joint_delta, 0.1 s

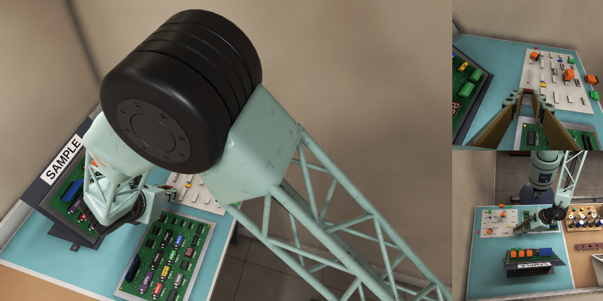R joints 7 43 112 -69 43 142, 745 -300 36, 1 -64 -77, -100 -2 0, 24. Torso joints 28. Camera 388 162 907, 20 -60 -77, -95 -31 -1

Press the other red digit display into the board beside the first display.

R502488489541503465497
